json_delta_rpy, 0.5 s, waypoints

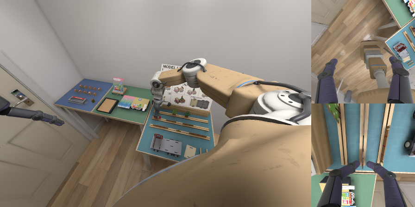R 447 -333 932, 0 0 -100, -65 76 0, 15, tips 0 -16 146, 0 16 146. L 376 162 1306, 0 0 -100, 0 -100 0, 126, tips 0 75 146, 0 -74 147. Base. Head -36 48. Camera 80 -47 1568, 54 -39 -75, -59 -81 0

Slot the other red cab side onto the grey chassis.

{"right": {"position": {"x": -1.6, "y": -1.6, "z": -34.0}, "rotation": {"roll": 0.0, "pitch": 0.1, "yaw": -0.2}, "index": {"index_x": 0.0, "index_y": -0.4, "index_z": 0.2}}, "left": {"position": {"x": 0.2, "y": 0.0, "z": -0.1}, "rotation": {"roll": 0.0, "pitch": -0.1, "yaw": 0.0}}, "head": {"pan": 0.1, "tilt": 0.0}}
